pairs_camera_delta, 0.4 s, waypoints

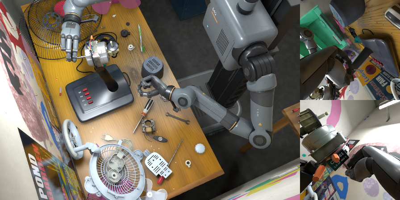R -291 -159 1120, -10 97 22, 11 23 -97, 1, tips 17 39 123, 24 56 124, 6 56 124, -14 43 56. L -56 -47 1316, -98 20 -1, 18 84 -52, 0, tips 17 -39 107, 24 -50 108, 6 -45 65, -13 -42 58. Base. Camera 1384, 4 -38 -93

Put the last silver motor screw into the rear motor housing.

R: position x=+1 y=-1 z=+0 rotation rx=+0.1 ry=+0.2 rz=-0.1 grip=-1 thumb thumb_x=+4 thumb_y=+27 thumb_z=-13 index index_x=-1 index_y=-17 index_z=-8 middle middle_x=+0 middle_y=-13 middle_z=-6 ring ring_x=+0 ring_y=+0 ring_z=+0 | L: position x=-16 y=-3 z=-49 rotation rx=-13.4 ry=-16.3 rz=+21.9 grip=+1 thumb thumb_x=+1 thumb_y=-2 thumb_z=-1 index index_x=+0 index_y=+2 index_z=-2 middle middle_x=+0 middle_y=+0 middle_z=+0 ring ring_x=+0 ring_y=+1 ring_z=+1
